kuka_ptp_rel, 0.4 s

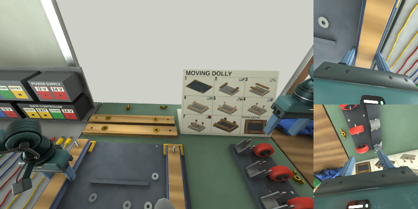R joints 97 73 -87 105 -86 98 -147, 421 -379 166, 0 0 -100, 1 100 0, 67. L joints 82 85 -99 132 -102 78 -131, 306 331 30, 0 1 -100, -1 100 1, 57. Torso joints 345. Base. Camera 117 4 482, 80 4 -60, 5 -100 0

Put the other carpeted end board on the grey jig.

L: PTP_REL {A1 -1.30, A2 -0.45, A3 -0.75, A4 -0.50, A5 -1.47, A6 -1.46, A7 0.30}
L: GRIP(47.6)
